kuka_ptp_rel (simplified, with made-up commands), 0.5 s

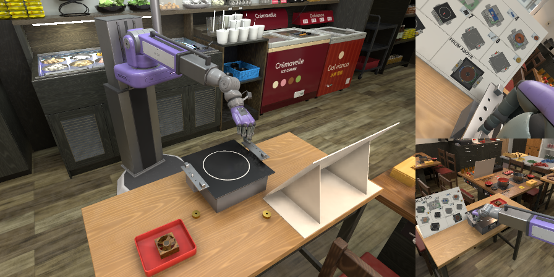R joints 1 83 147 -22 -42 29, 806 -45 123, 12 -8 -99, 94 -32 14, 0, tips 16 33 122, 16 63 122, 7 32 70, -8 28 64, -17 31 56. Torso joints 706. Base. Camera 1284 -753 668, -59 60 -54, 71 70 0

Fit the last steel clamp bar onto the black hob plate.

PTP_REL {A1 0.28, A2 -0.03, A3 -2.1, A4 0.24, A5 0.13, A6 -0.37}
